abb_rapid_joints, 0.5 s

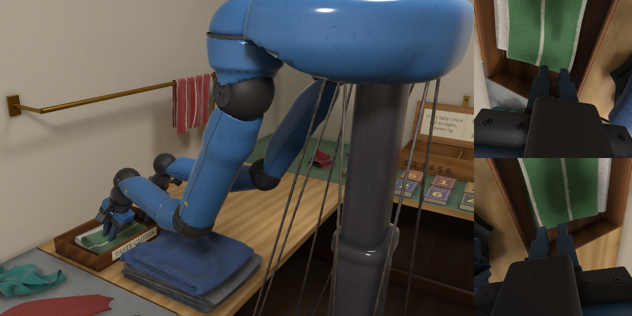R joints -17 21 74 -8 -71 -73, 638 -76 78, 43 0 -90, 90 0 43, 15. L joints -16 20 75 -7 -71 -73, 637 86 78, 42 0 -91, -91 -1 -42, 15. Torso joints 751. Base. Camera -351 910 769, 51 -80 -33, -84 -54 2
T_ROB_R: MoveAbsJ [-16.8,21.0,74.0,-7.5,-70.8,-72.5], vmax, fine, tool0;
T_ROB_R: g_MoveTo 14.6;
T_ROB_L: MoveAbsJ [-15.8,20.4,74.9,-7.2,-71.2,-72.9], vmax, fine, tool0;
T_ROB_L: g_MoveTo 15.1;
Set_torso [751.3];
Set_base [0.0,0.0,0.0];

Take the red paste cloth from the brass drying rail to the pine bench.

T_ROB_R: MoveAbsJ [-16.2,18.6,88.2,-7.3,-80.7,-74.8], vmax, fine, tool0;
T_ROB_L: MoveAbsJ [-16.6,18.2,88.7,-7.8,-80.7,-73.4], vmax, fine, tool0;
Set_base [-0.1,0.0,0.0];
